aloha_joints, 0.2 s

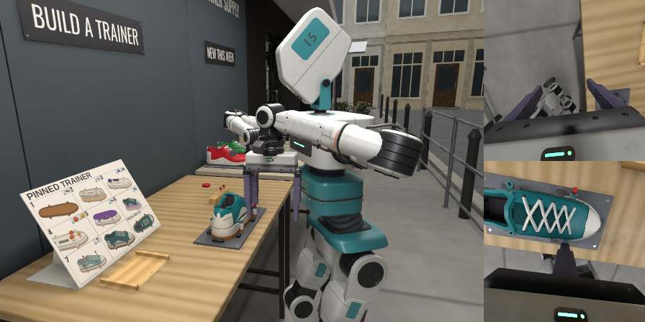R joints 99 34 -97 133 -86 84 -53, 290 -101 80, 0 0 -100, -48 -88 0, 0. L joints 118 71 -97 125 -71 101 -64, 338 299 192, 0 1 -100, 87 -49 -1, 115. Torso joints 368. Base. Camera 569 1075 526, -19 -96 -23, -98 20 -3
[2.062, 1.239, -1.689, 2.183, -1.241, 1.769, -1.111, 0.90, 1.726, 0.595, -1.696, 2.327, -1.503, 1.458, -0.917, 0.00, 0.368, 0.000, 0.000, 0.000]

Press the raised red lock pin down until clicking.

[2.061, 1.234, -1.689, 2.176, -1.240, 1.770, -1.113, 0.90, 1.693, 0.596, -1.726, 2.324, -1.553, 1.437, -0.919, 0.00, 0.368, 0.000, 0.000, 0.000]
